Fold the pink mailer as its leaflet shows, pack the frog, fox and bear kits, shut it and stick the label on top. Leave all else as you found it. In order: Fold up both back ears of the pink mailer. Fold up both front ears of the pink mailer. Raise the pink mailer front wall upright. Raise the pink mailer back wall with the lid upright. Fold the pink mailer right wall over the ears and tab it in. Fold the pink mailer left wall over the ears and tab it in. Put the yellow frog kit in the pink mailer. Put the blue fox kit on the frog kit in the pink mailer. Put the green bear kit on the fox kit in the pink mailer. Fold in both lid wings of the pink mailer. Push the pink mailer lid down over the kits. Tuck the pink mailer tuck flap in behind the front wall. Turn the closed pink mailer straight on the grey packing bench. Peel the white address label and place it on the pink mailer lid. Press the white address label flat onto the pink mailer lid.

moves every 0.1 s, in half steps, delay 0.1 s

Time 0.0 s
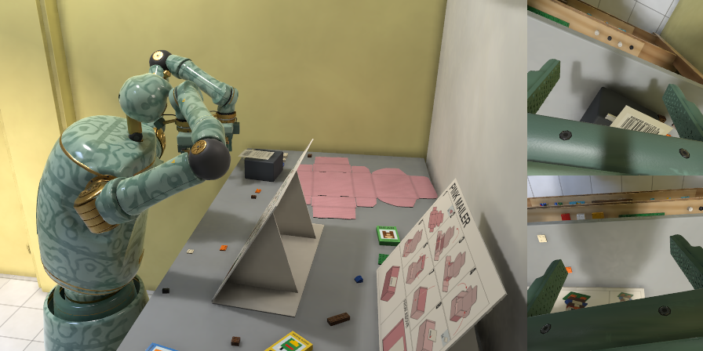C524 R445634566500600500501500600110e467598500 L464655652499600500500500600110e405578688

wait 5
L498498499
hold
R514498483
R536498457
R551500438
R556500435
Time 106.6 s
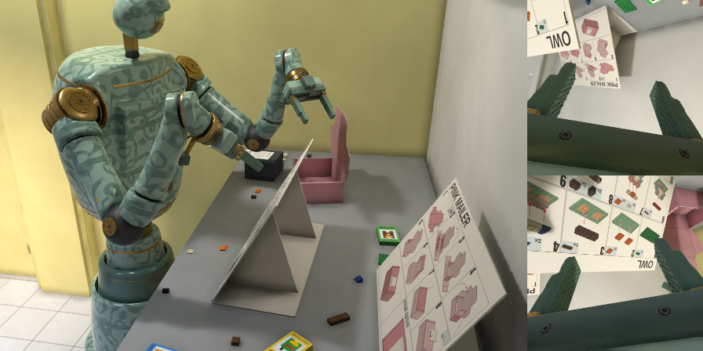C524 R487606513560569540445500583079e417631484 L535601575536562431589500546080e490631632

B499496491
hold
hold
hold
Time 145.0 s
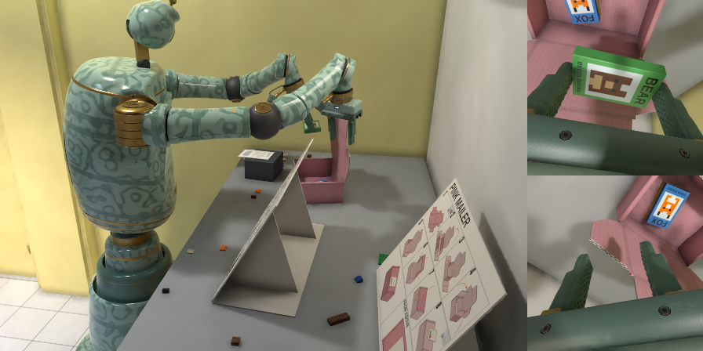C524 R557619589510598514422499562052e496587540 L536627636537593501501499600084e470603686

L508562450498494509500
L513558453499494507500
L514558452499494504500
R500500500500500500497 L514554455499494504500
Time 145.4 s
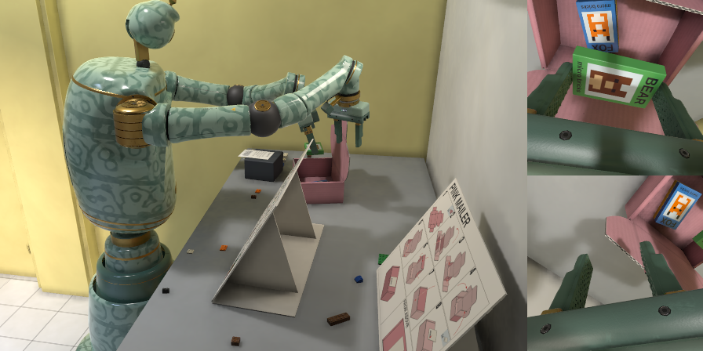C524 R559620588510599514420500560052e496587542 L537642625529596501497500600084e472608675

R497498500500500500497 L507534472
L502508491
hold
hold
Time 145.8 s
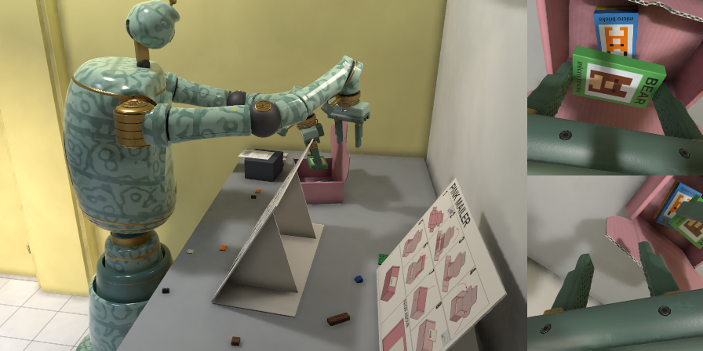C524 R559620588510599514420500560049e496587542 L539649619527596502495500600084e473611668

hold
hold
R500498500 L503530503
L506560505
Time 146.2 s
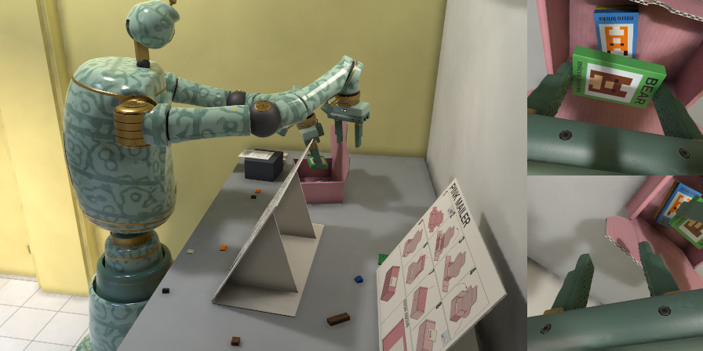C524 R559620588510599513420500560049e496587542 L539650619528596501495500600084e473611668

L506570505
L506562505
L503546503
L500532500500500500518
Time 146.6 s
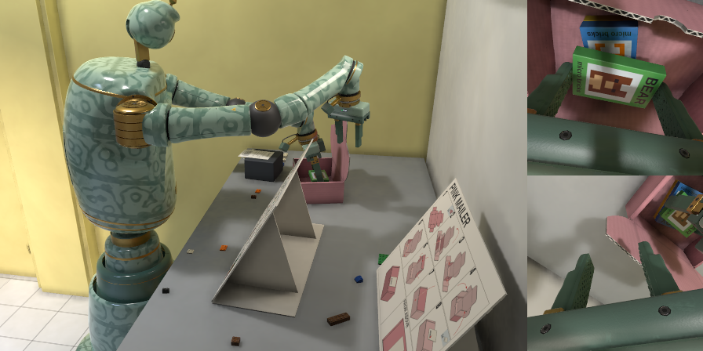C524 R559620588510599513420500560049e496587542 L540664620527596502495500600084e471617667

L500514500
hold
hold
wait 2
L496460499
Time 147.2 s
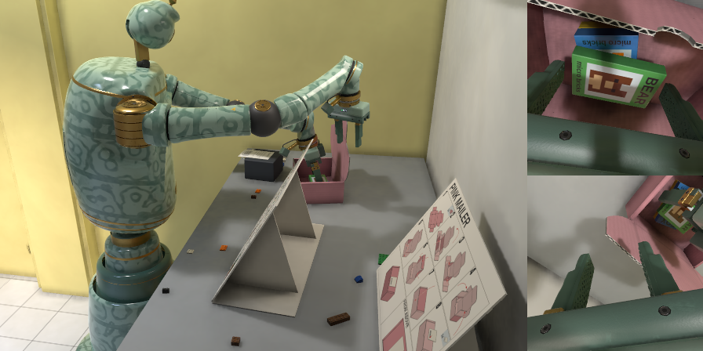C524 R559620588510599514420500560049e496587542 L541667620527596502495500600102e470619666

L492420501500502500497
L487406513500508500500
L486420530502514501497
L486434551503524503500
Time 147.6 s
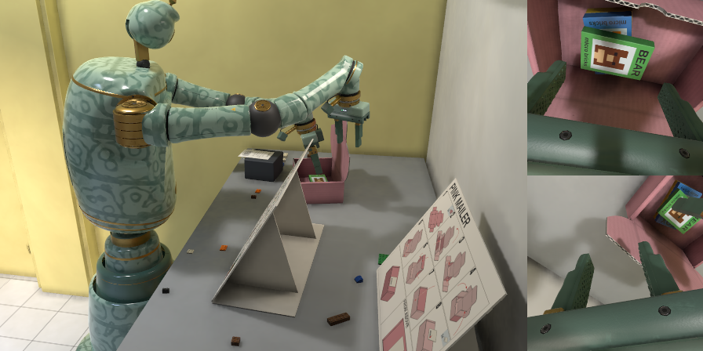C524 R559620588510599514420500560049e496587542 L539652622527596500498500600096e472614670

L487448567503532503497
L486454574502536504500
L486454577502536504497
L489454574503536503500
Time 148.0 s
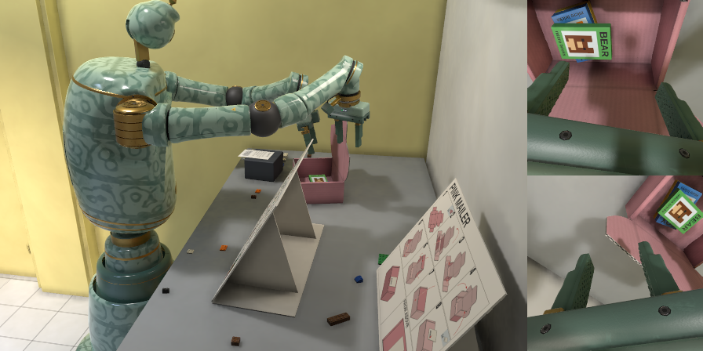C524 R559620588510599514420500560049e496587542 L536641636525597496522499598090e470610681

L494454570503536503497
L506456565503536503500
L523458558503536503497
L540460552505536504500
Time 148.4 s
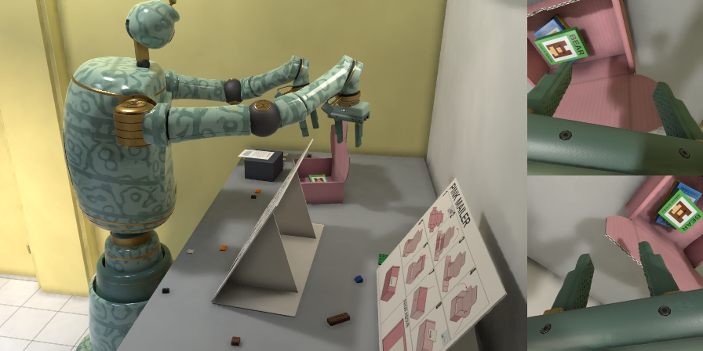C524 R559620588510599514420500560049e496587542 L537632650521597491547498588084e468605690

L554460542503536503497
L557464534503532503500
L555468530503528500497
L543476523503522500500
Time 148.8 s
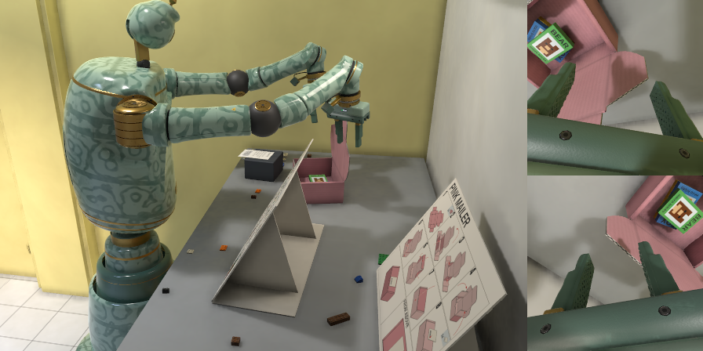C524 R559620588510599513420500560049e496587542 L548624659514598487568500573078e472596683

L521488509503510500497
L506496502503502497500
L500498500503500497497
hold
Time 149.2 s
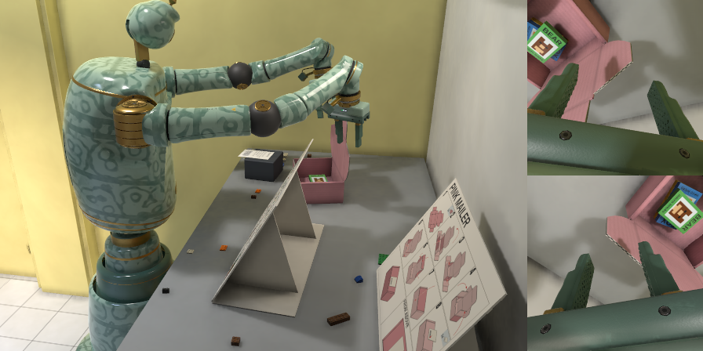C524 R559620588510599514420500560049e496587542 L552622662514598487573499568072e475587675

L500498500500500500497
hold
L498498499500500500497
hold
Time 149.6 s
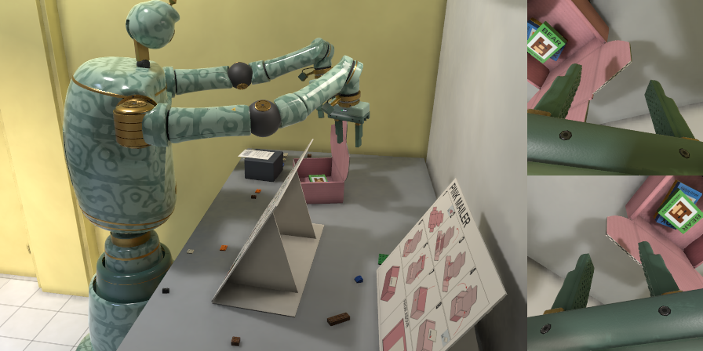C524 R559620588510599514420500560049e496587542 L552622662514598487574499568066e475587675

L498500499500500500497
hold
L500498500500498500497
hold
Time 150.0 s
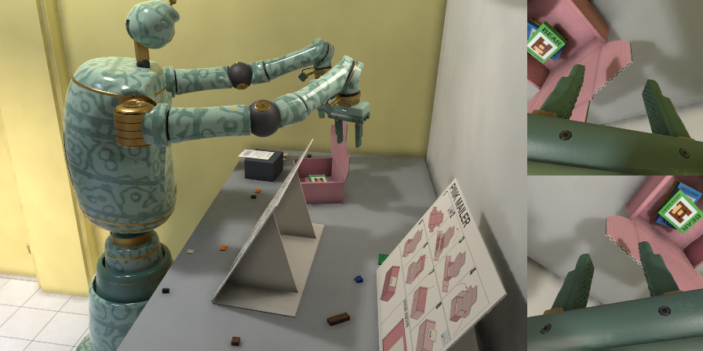C524 R559620588510599513420500560049e496587542 L552622661513598487573499568060e475587675

L497498500500500500497
hold
L499500502500500500497
L500498500
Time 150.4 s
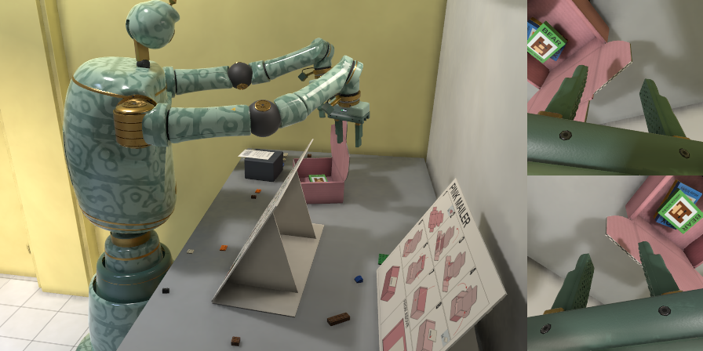C524 R559620588510599513420500560049e496587542 L552622662513598487573499568054e475587675

L498498499501500498496
L498498499e501510496
Le504514485
Le504514483
